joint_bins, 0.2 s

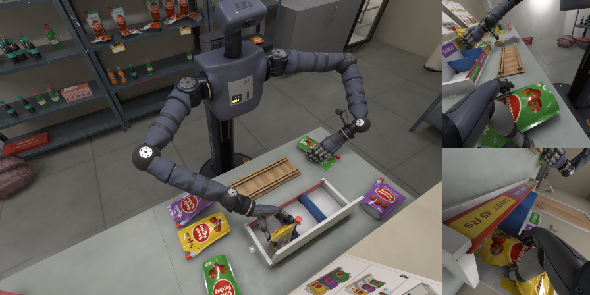R joints 79 53 -103 96 -21 -4 21, 670 -175 914, 94 2 -35, -6 99 -9, 53, tips 21 13 125, 21 82 125, 4 80 126, -11 82 122, -28 99 105. L joints 86 65 -113 93 141 -64 -68, 402 266 840, -42 -15 -90, -19 98 -8, 96, tips 16 19 119, 21 -113 120, 4 -114 121, -12 -114 117, -28 -111 97. Torso joints 663. Base. Camera 806 -442 1658, -60 28 -75, 47 88 -5

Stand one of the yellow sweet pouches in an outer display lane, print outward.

127 128 129 128 128 128 128 101 128 128 128 128 128 128 128 128 128 128 128 128 128 128 128 128 128 128 128 128 128 128 255 128 128 128 128 128 128 128 128 128 128 128 128 128 128 128 128 128 128 128
